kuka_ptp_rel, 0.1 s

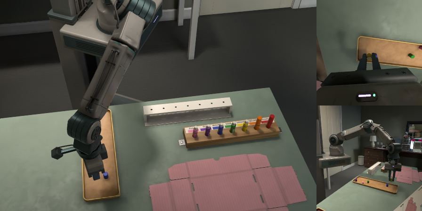R joints 49 65 -42 72 45 59 40, 267 -601 85, 1 -1 -100, -69 73 -1, 15. Torso joints 556. Base. Camera 659 -1085 1091, -24 61 -76, 93 37 0

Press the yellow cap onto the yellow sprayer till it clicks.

PTP_REL {A1 -2.13, A2 -1.53, A3 0.43, A4 2.00, A5 -0.93, A6 -0.43, A7 -1.54}
GRIP(0.0)
